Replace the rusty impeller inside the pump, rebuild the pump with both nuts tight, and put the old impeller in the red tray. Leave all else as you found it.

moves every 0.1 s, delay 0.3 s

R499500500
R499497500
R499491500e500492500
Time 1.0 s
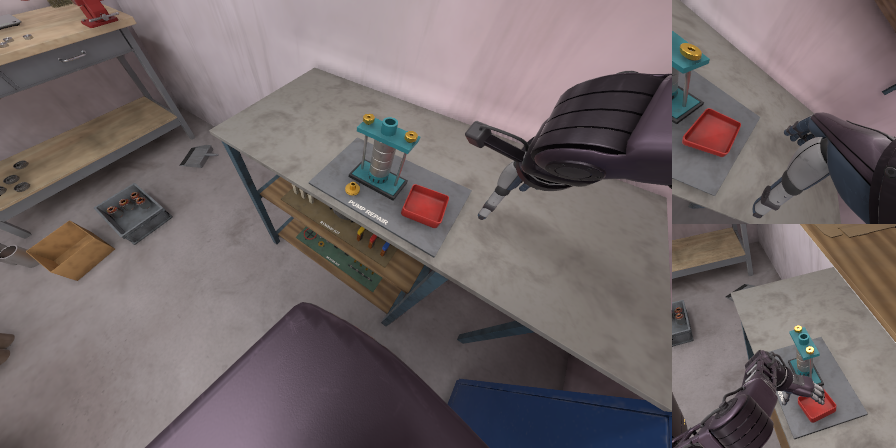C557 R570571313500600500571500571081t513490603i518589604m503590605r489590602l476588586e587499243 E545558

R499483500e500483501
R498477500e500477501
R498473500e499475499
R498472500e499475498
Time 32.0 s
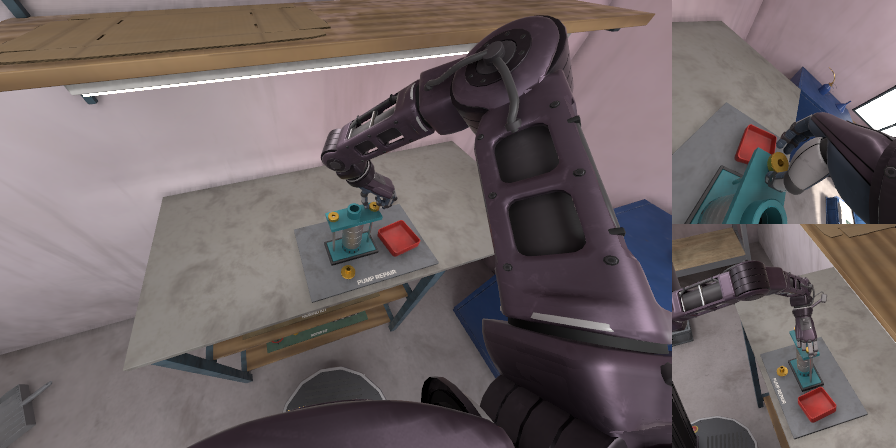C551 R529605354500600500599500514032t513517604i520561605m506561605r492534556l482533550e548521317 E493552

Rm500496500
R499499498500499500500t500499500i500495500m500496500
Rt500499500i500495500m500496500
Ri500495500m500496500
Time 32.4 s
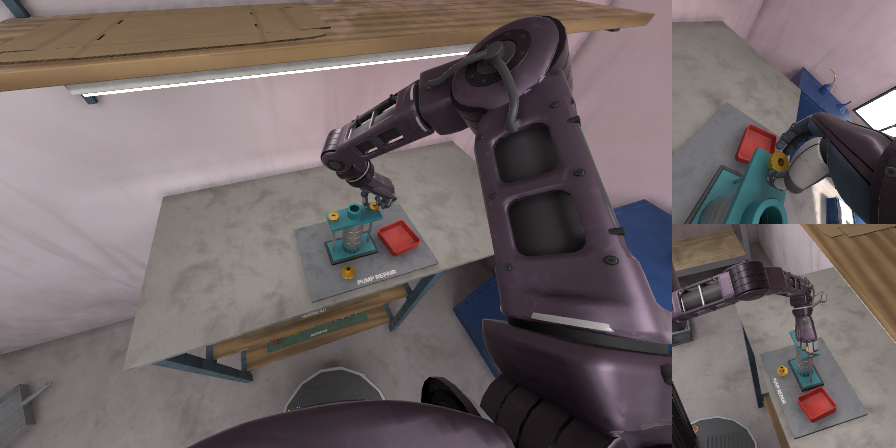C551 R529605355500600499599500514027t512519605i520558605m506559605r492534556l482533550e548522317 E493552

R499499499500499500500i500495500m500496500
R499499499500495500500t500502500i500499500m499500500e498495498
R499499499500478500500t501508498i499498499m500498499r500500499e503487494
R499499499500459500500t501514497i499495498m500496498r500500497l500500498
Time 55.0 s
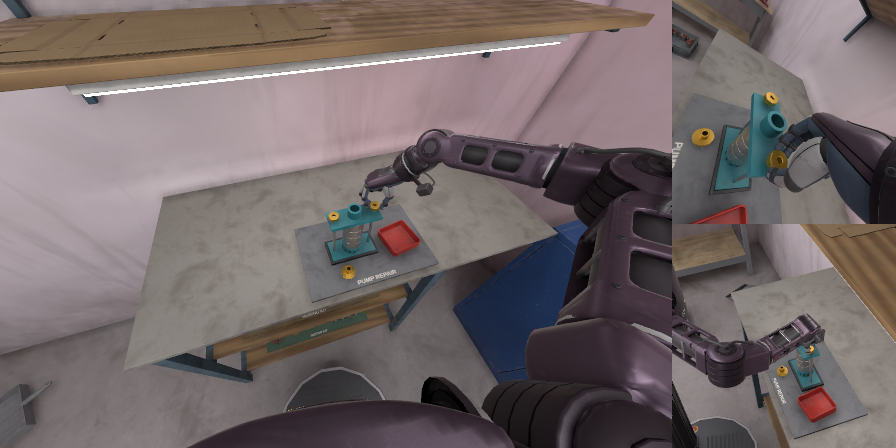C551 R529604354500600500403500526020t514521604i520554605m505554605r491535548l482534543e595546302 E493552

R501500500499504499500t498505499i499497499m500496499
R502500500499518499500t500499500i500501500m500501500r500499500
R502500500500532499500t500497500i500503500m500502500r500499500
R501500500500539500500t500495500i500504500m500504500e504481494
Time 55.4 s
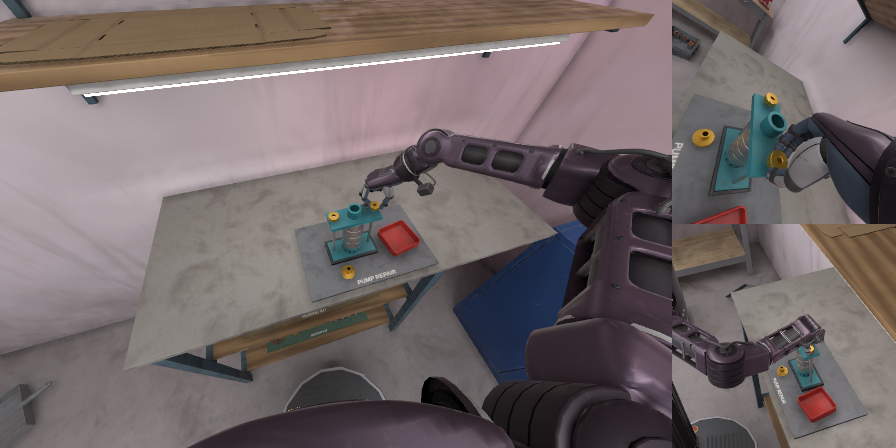C551 R529604354499600500403499525020t514521604i521554605m505554605r491535548l482534543e595547303 E493552

R500500499499539500500t500497500e499480498
R499500499499538500500
R498500499500541499500
R498499500501547500500
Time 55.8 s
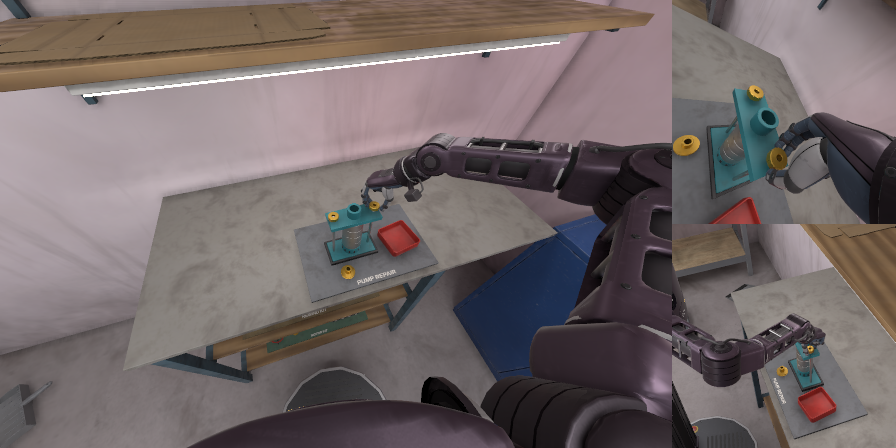C551 R529604354501600500419501559027t514519604i521558605m506558606r492534548l482534543e596542300 E493552

R499499501501553500500e480501517
R499499501501555500500i500501500m500502500r500500502l500500501e471494522
R498499500500555499500r500500503l501498502e459480525
R498499499500555499500t499500500i499502500m500501499r500499503l500499504e446470525
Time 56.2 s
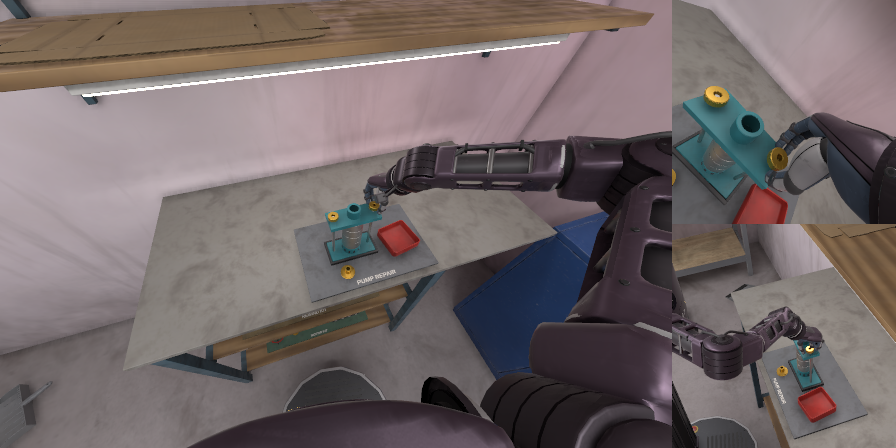C551 R529604354501600499465502594029t514517604i521559605m506559606r492534548l482534543e594539302 E493552

R499499499500555499500r500500505e439463520
R499499499500555499500r500500504l500500502e436464514
R500499499500555498500l500500501e435471509
R500499499500555499500r500500502l500500501e437479505
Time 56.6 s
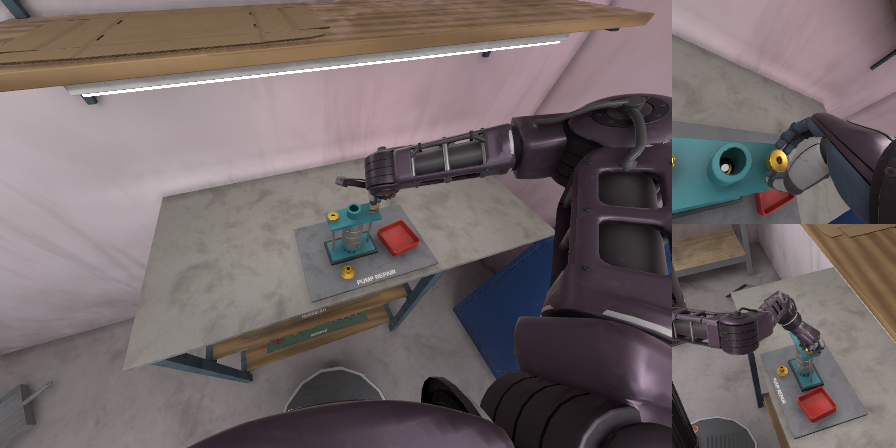C551 R529604354499600499541501591031t514517604i520560605m506561606r492534550l482533546e578533312 E493552

R499498499500545500500l500500501e451486501
R498497500500525500500l501500501
Rl501500501
hold
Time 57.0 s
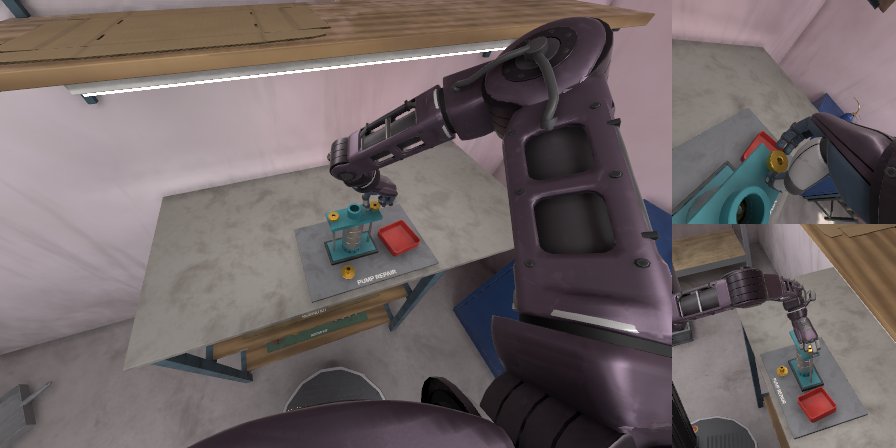C551 R530605354500600499593500536031t513517604i520561605m506561605r492534554l482533548e553521316 E493552

Rl500500501
hold
Rt500504500i500495500m500496500
Rt500505500
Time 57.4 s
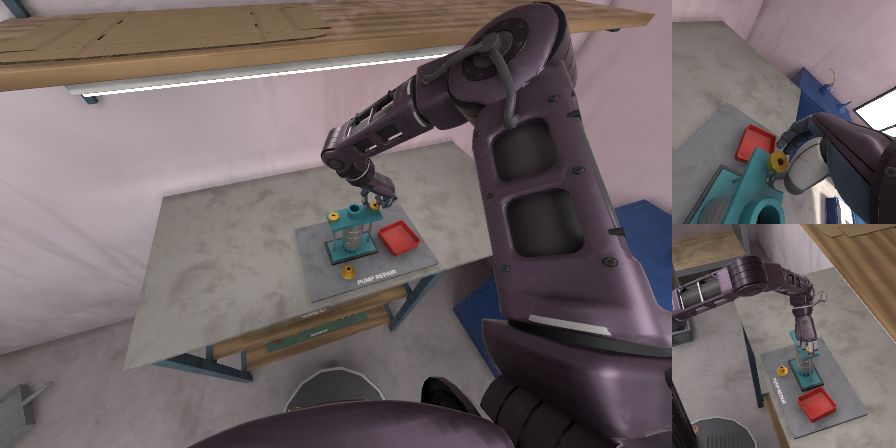C551 R529604354500600499599500514031t513517604i520561605m506561605r492534555l482533549e546519316 E493552

Ri500495500m500496500
Rt500499500i500495500m500496500
R500499499501499500500i500495500m500496500
Ri500495500m499500500
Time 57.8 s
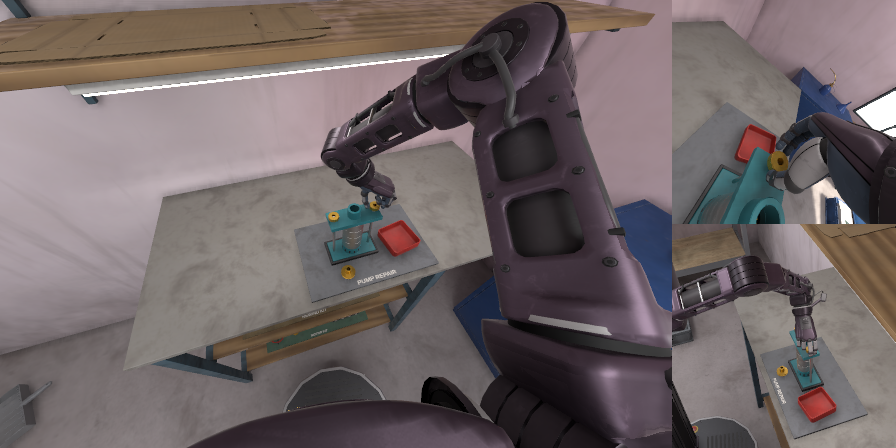C551 R529604354500600499599500515026t513519604i520558605m506558605r492534555l482533550e546519316 E493552

R499499499500497500500i500494500m500501500
R498499499500480500500t500504499i500499499m500498499
R498499499500461500500t501510499i499497499m500495499r500500498l500500499
R499499497500450500500t501511498i499496498l501500498e531491492
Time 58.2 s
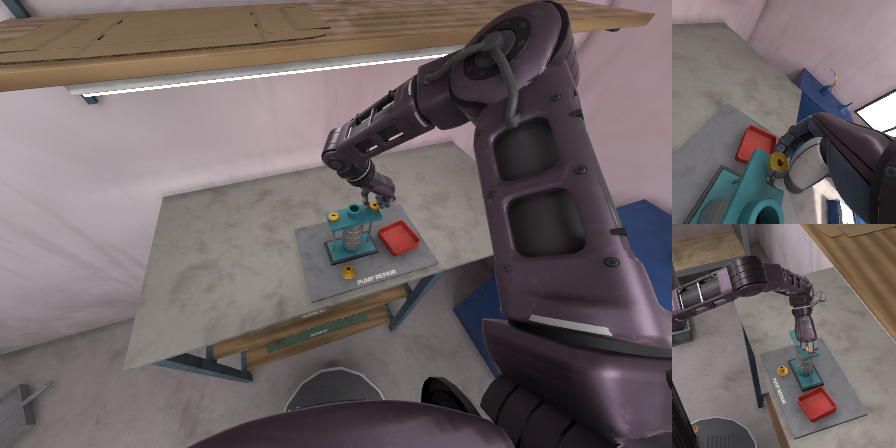C551 R529604354500600500599500516023t513518604i520553606m505555605r492534555l482533550e546519316 E493552

R500499497500448500500t499511498m500496499r500500497e548503493
R500500497499446501500t497511497i499494498m500495498l501500498e563519492
R500500498500447501500t497512497i499493498m500494498r500500498l500500498e570531488
R500500498500447501500t497513496i499492497m500493497r500500498l500500498e570539482
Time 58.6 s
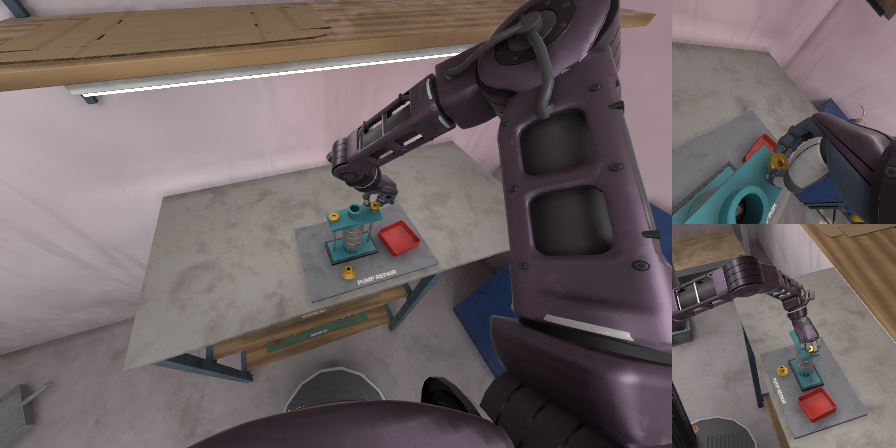C551 R529604355500600499582500558020t515520604i520552606m505554605r492534554l482533549e553516313 E493552

R501500498500447500500r500500498l500500498e563543478
R502500498501447500500r500500498e550537476
R502500498500448501500t496513497r500500498l500501498
R502500499500453501500
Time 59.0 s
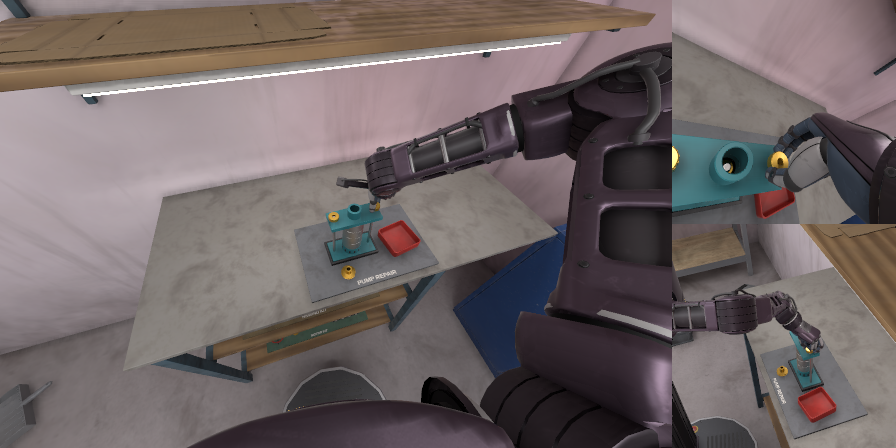C551 R529604354500600499518501598019t515521604i520552605m506554605r492533552l482533546e579526309 E493552

R502500499500460501500
R502499500500466500500t496512497m499492497r500501499l500501499e505502496
R502497501500478501500
R502494501
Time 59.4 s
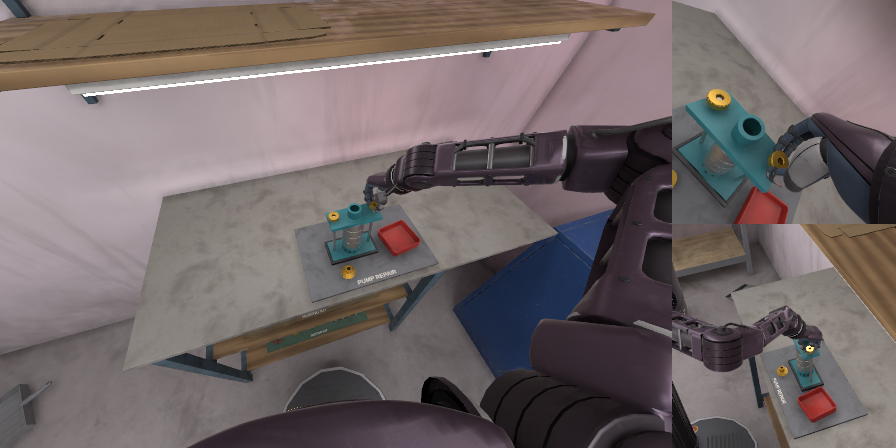C551 R529604354501600499448501586019t515522604i521552605m506555605r492533549l482534544e594535302 E493552

R502491501
R502490501501500500500r500501499
R501491501
R500497499t502506498i499495499m500495499
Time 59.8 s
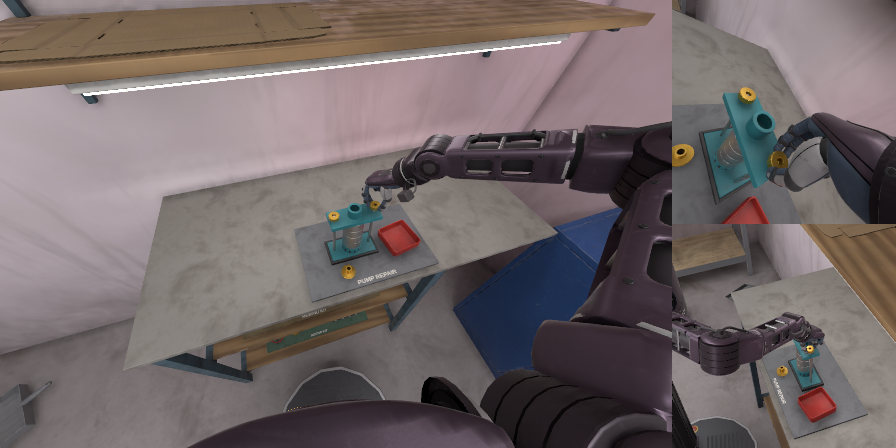C551 R529603354500600499423501564019t514522604i521553605m505555605r492534548l482535543e595536301 E493552

Rt503504499i499497500m500497500r499501499
Rt501494503i501503503m500502503r500499506l501498505
Rt500496503i501501502m500500502r500498508l500498507
Rt500498503i501499502m500498502r500499507l500499506
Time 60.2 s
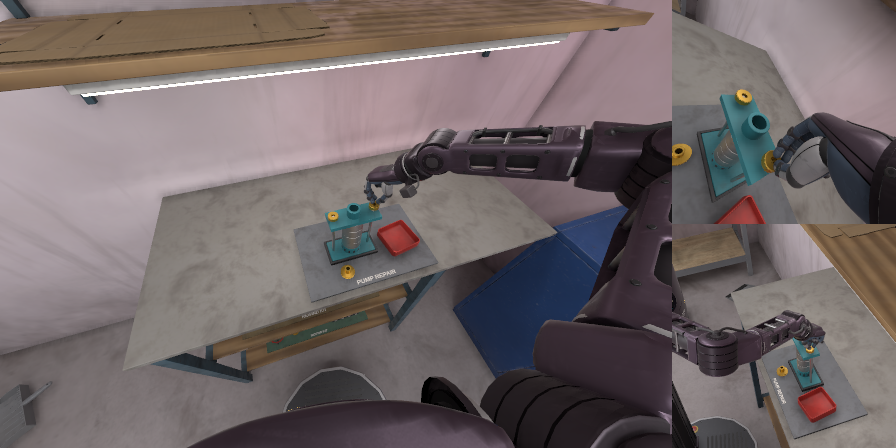C551 R529601354500600500423500564000t511533601i519545603m505547602r492535547l482535543e595535300 E493552

Rt500502501i500496500
Rt500504500i500496499m500496500
Rt500504500i500498500m500498500
Rt500488500i501517501m500514500
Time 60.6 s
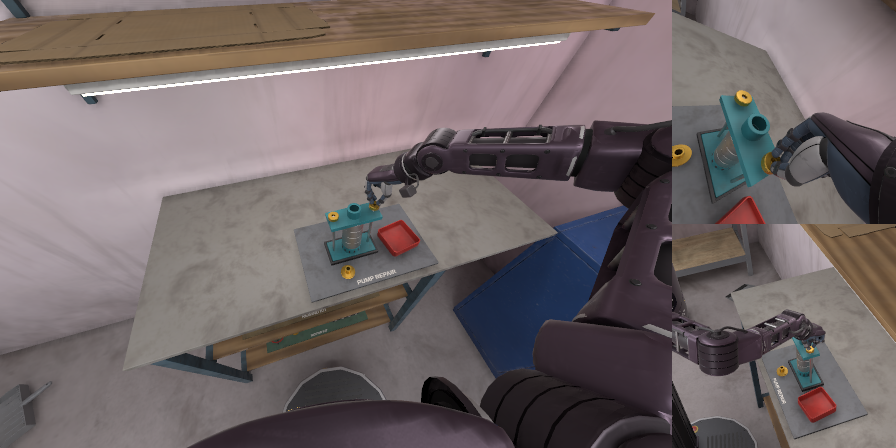C551 R529601354500600500423500564004t512530604i520546606m505547605r492534555l482533549e595535300 E493552

Rt500484500i501519501m500518500
Ri500517500e502504499
R499499499501501500500i499506499e503508499
R499500498500511499500e505511498
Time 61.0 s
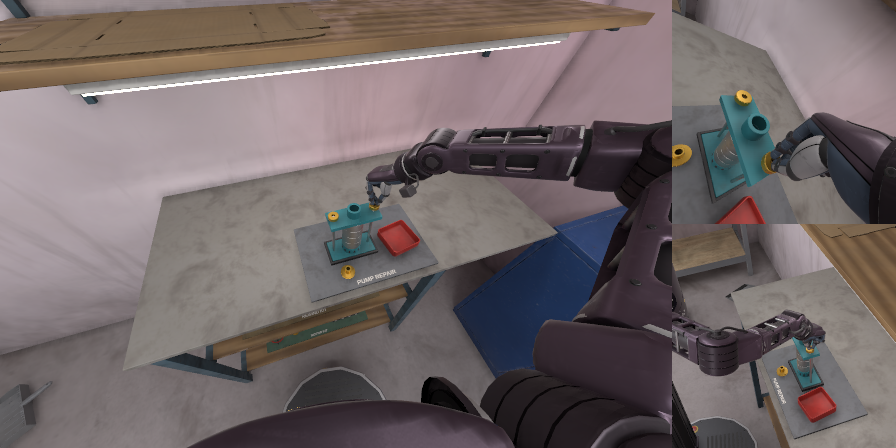C551 R529601354500600500423500564003t512531605i521546606m505547605r492534555l482533550e595535300 E493552

R499500498500526499500e502510500
R499500499500536500500
R498499500501544500500
R498499500501550500500
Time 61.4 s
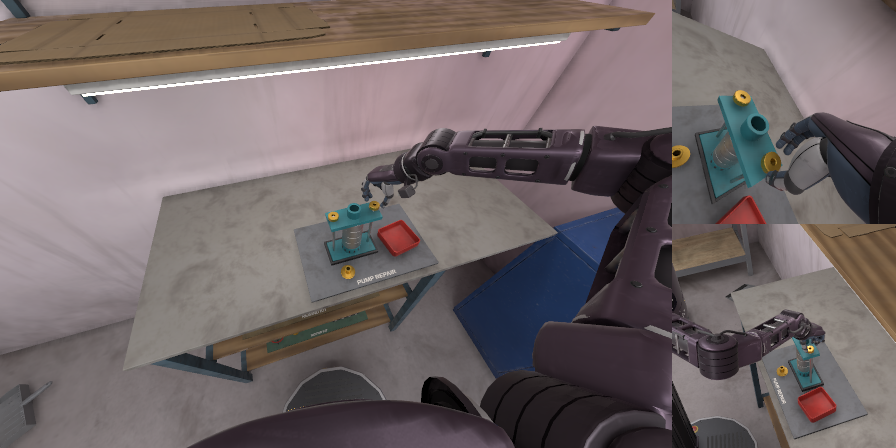C551 R529601354500600500427500568031t513518604i520561606m505561605r492534555l482533550e596538300 E493552

R498498500501553500500e474498521
R498499499500554500500e464484524
R498500499500553500500e452468524
R499500499500554499500e442460521
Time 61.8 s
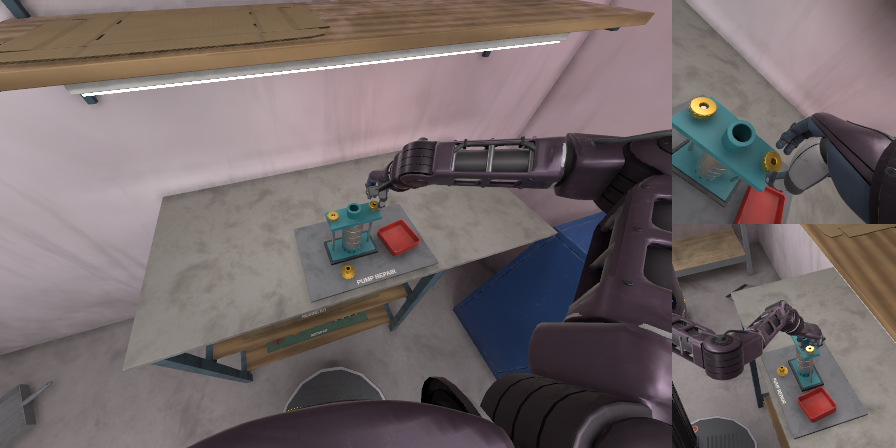C551 R529601354501600500478500598031t513517604i520561606m505561605r492534555l482533550e593539303 E493552

R500499500500554499500e437460515
R500498499500555499500e436466510
R500498499500554499500e439475506
R500499499500551499500e445485503
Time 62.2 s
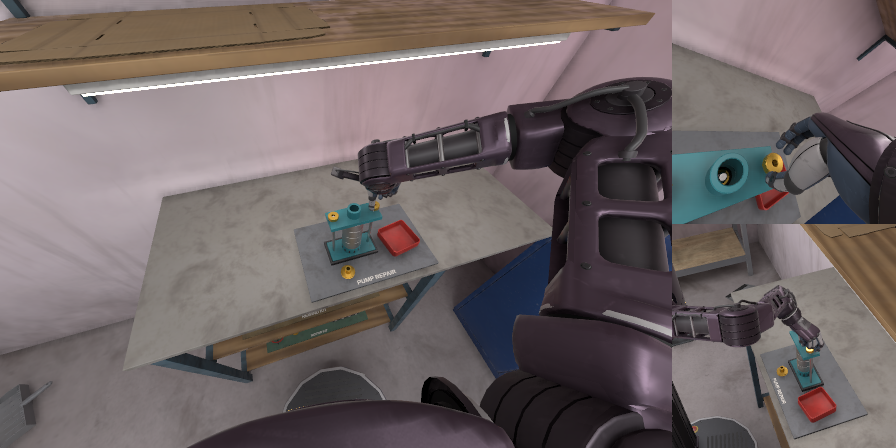C551 R529601354499600500551501586031t513517604i520561606m505561605r492534555l482533550e575529312 E493552

R499501499501535500500
R499504499e485501502
R500507499500502500500
R500506499
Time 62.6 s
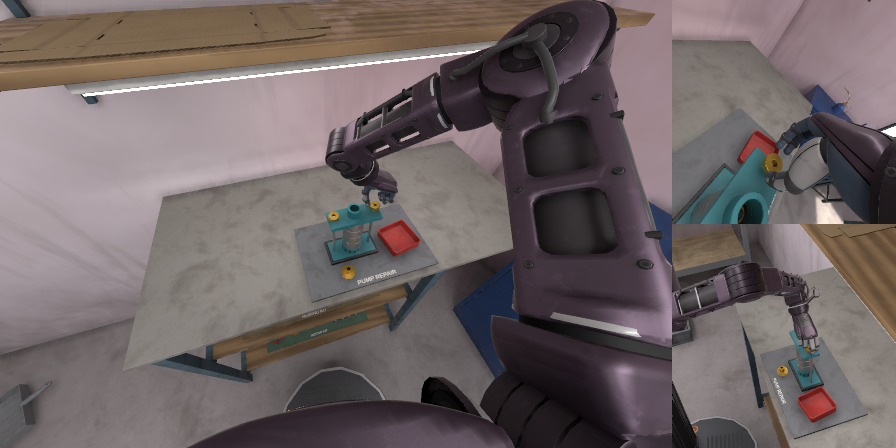C551 R529601354500600500597500526031t513517604i520561606m505561605r492534555l482533550e551518315 E493552

R499504499
hold
hold
hold
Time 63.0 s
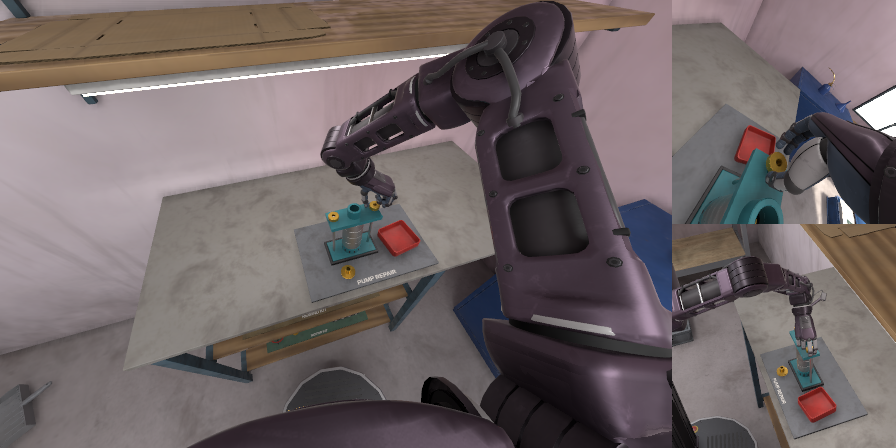C551 R529603354500600500599500514031t513517604i520561606m505561605r492534555l482533550e546519316 E493552

Rt500506500i500494500m500495500
hold
R499500499i500494500m500495500
R499500499500499500500t500499500i500494500m500495500
Rt500499500i500494500m500495500
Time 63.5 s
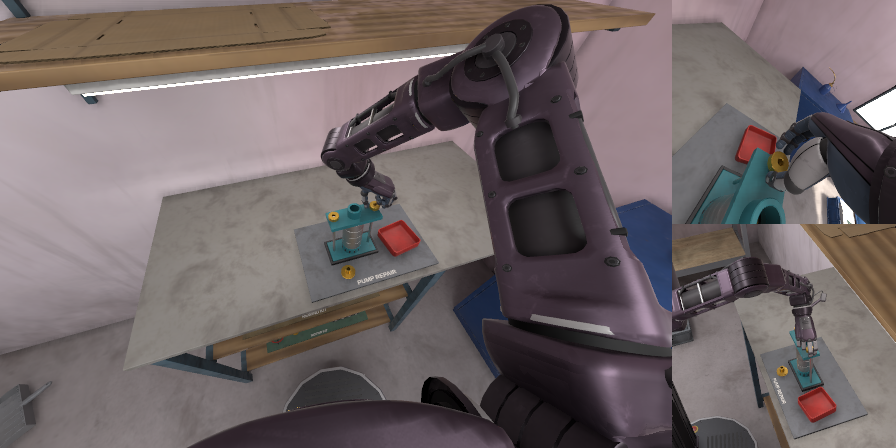C551 R529604354500600500599500514029t513518604i520559606m505560605r492534555l482533550e547520316 E493552

R500500498500496500500t500504499i500498499m500499499
R499500499500478500500t501512497i499497498m500498498r500500499l500500499
R498500499500458499500t501518496i499495498m500496498r500500497l501500498
R499499498500448499500t501518495i499494498m500495498e532492492
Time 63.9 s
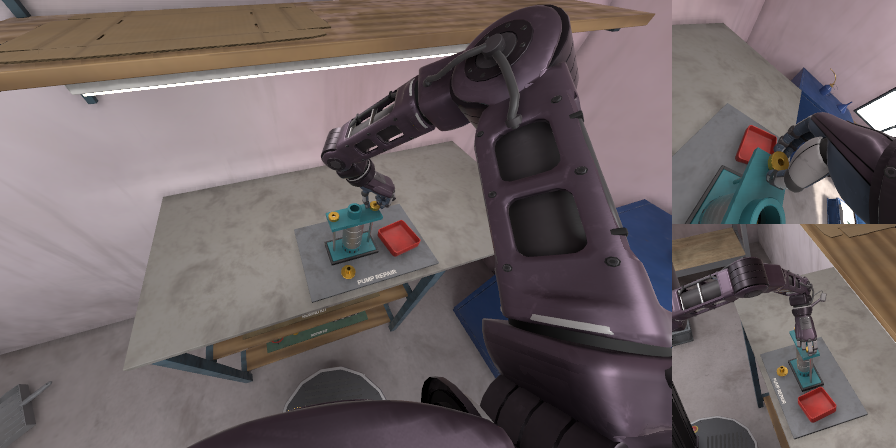C551 R529604355500600500599500515022t512519605i520553606m505555606r492534555l482533550e547520316 E493552

R500499497500446500500t500516496i499494498m500494498l501500498e550504492
R501500498499446501500i499493498r500500498l500500498e565520491
R501500498500446501500t498514496r500500498e571532486
R501499498500446500500r500500498l500500498e569540481
